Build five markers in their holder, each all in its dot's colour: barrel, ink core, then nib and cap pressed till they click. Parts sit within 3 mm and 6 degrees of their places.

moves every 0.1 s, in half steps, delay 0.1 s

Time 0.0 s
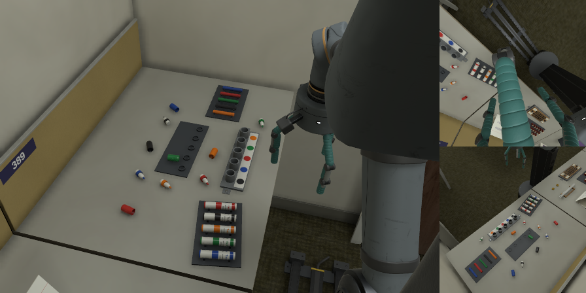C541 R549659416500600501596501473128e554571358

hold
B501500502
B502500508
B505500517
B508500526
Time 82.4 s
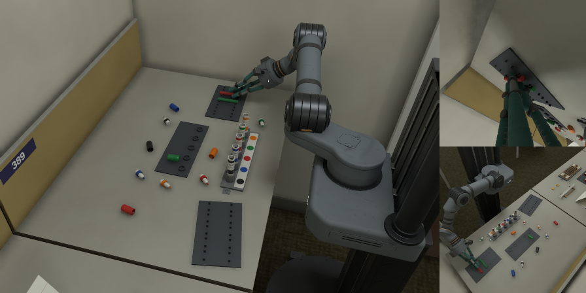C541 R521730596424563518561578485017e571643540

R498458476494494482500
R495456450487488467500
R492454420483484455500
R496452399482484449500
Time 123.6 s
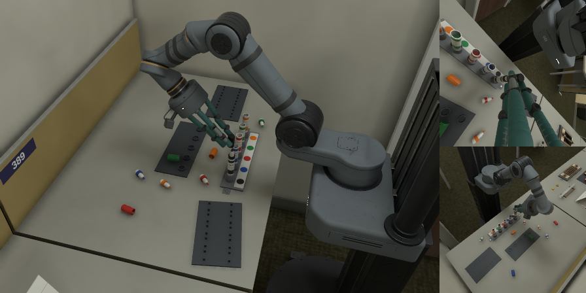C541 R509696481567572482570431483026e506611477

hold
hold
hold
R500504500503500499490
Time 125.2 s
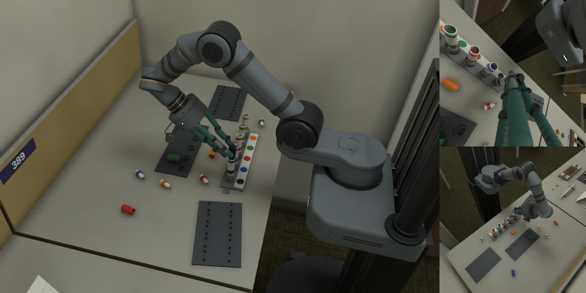C541 R510705480570570483567428480025e501617477

hold
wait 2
R499508502501498505507
R500500500501498505511
hold
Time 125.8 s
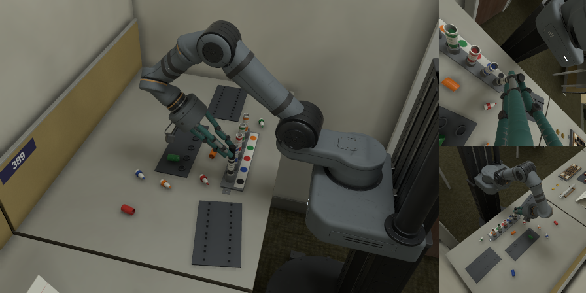C541 R510706480569570484568429481027e501616477

R500496500
hold
R497498501
R488486504
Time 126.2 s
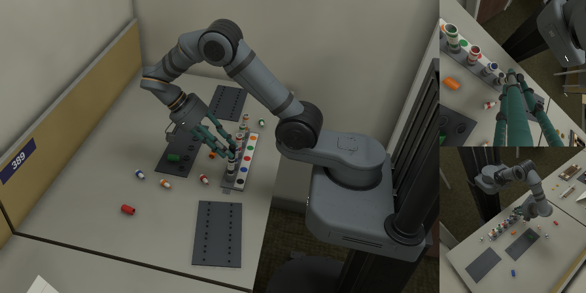C541 R510705480568571484569430480036e502615476

R477476507501502503500
R465486507504504516500
R458500503508506533500
R451512501512510547500
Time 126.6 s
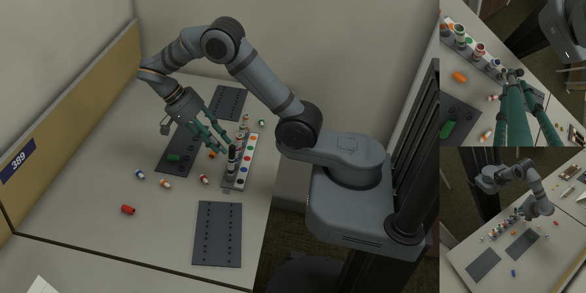C541 R504702481562577484574436478036e504614476

R442520500515512553497
R433524499514512555500
R428524499514512555500
R426520499515512553500
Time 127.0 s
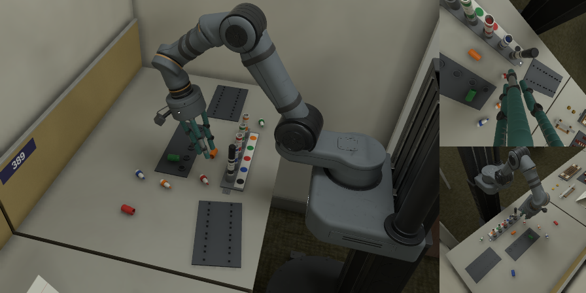C541 R491706481527596489589471466033e514603471

R425516501516512552500
R423510500516510552500
R423506500514510550500
R422500497515508549500
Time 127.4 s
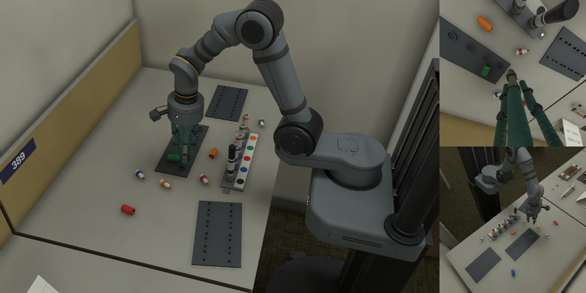C541 R475709481490599500590509456033e523597465

R423496496519506546500
R430494495519506542500
R439500493518508539500
R448518494515518530500
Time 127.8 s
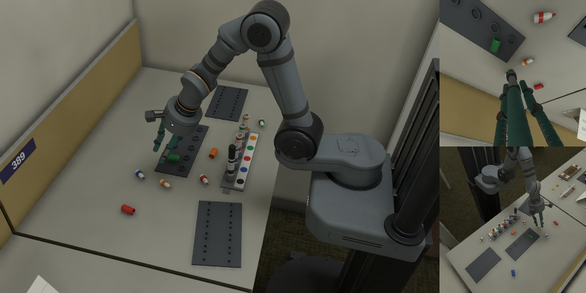C541 R460708481459590514578542455033e525596459

R454538491513526522500
R459548487516530517500
R466546487520532514500
R473542491523532512500
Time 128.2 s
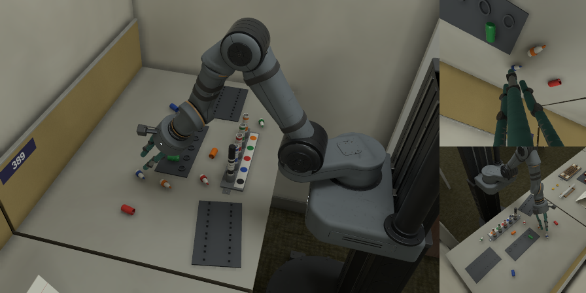C541 R450716479450581531561559447033e515602450

R477538491525528508500
R484530495520520505500
R491518499512510503500
R497510501506504501500
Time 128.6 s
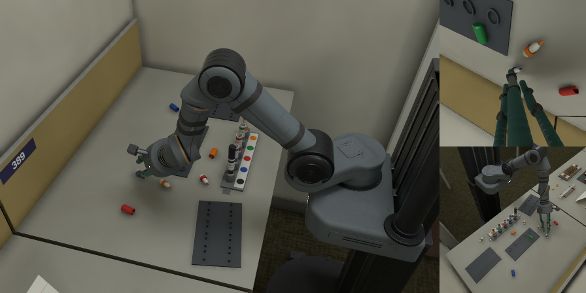C541 R446722478453572552547570446033e503614438

R498504499
R498502499500500500500
hold
hold
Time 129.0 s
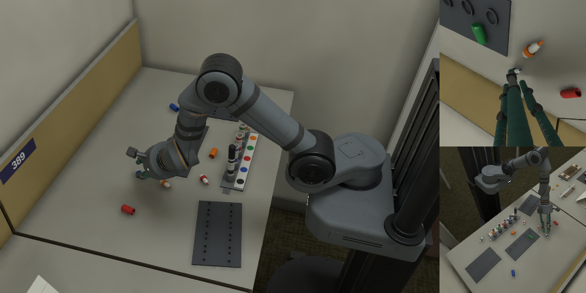C541 R446723478453571553547571447033e501616436

hold
R491510506
R485522514
R480530521
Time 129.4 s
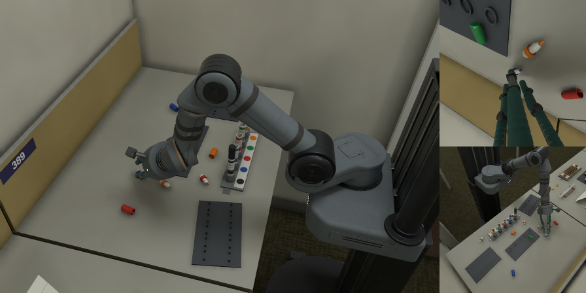C541 R445724479453571553547571447033e501616437

R479530523
R485522517
R491512511500500500489
hold
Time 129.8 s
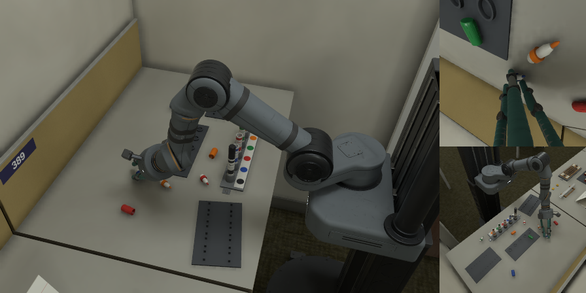C541 R441730484454571553547571447033e496622441

R497502501
hold
R500498500
R500492500497502501500
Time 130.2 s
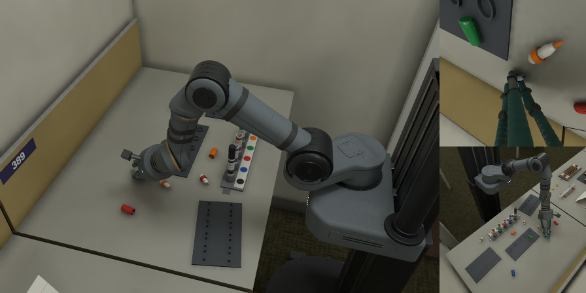C541 R441730484454571553547571447025e496623441

R503484502495504501500
R520480510481518505500
R543480521465536507500
R570484531457546509500
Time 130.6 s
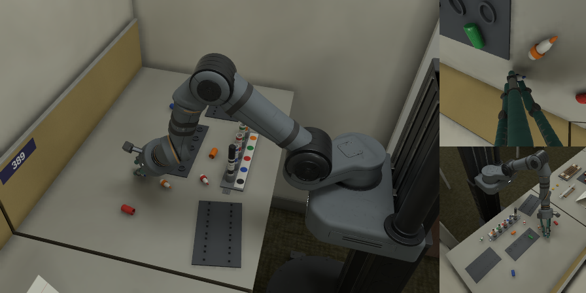C541 R444727485457575550539566436025e498619442

R590488533457548509500
R593496528455548508500
R579504520455546505500
R553506513457538505500
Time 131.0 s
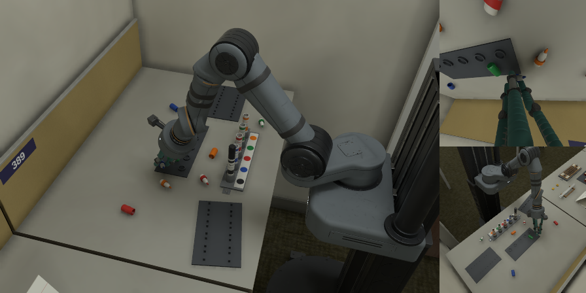C541 R461725491466586537508542410025e509609452

R528502508463528508500
R521498503465522507500
R522496502471516506500e534510513
R529488506470512507500e544504517
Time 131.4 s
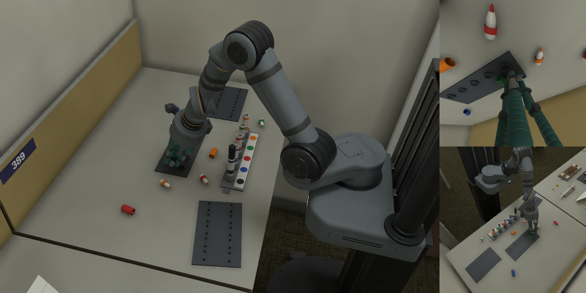C541 R468725493467593519487516402025e517607459

R555476505464514506500e553490532
R579462505456520506500e562476544
R594450508451526508500
R601442507450532509500
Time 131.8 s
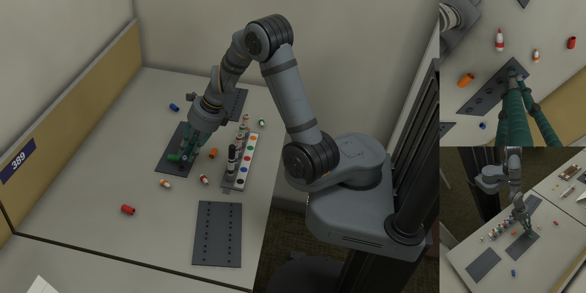C541 R481719494463593497475487404025e528605464

R601444507448534508500
R603450508446536507500
R601456510443538505500
R596468504444536504500
